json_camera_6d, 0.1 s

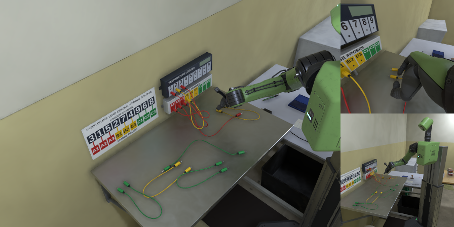R 250 -39 1448, -38 49 79, 56 -55 62, 10, tips 17 29 107, 17 64 108, 7 44 74, -10 40 66. Base. Camera 1030, -8 -76 -65
{"arm": {"position": [0.250, -0.039, 1.448], "rotation": [-0.733, -0.678, 0.061, 0.562, -0.552, 0.616], "gripper": 0.010, "thumb": [0.017, 0.029, 0.107], "index": [0.017, 0.064, 0.108], "middle": [0.007, 0.044, 0.074], "ring": [-0.010, 0.040, 0.066]}, "base": [0.000, 0.000, 0.000]}

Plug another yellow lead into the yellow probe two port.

{"arm": {"position": [0.250, -0.038, 1.448], "rotation": [-0.735, -0.675, 0.060, 0.559, -0.554, 0.617], "gripper": 0.009, "thumb": [0.017, 0.030, 0.107], "index": [0.017, 0.064, 0.108], "middle": [0.007, 0.044, 0.074], "ring": [-0.010, 0.040, 0.066]}, "base": [0.000, 0.000, -0.001]}
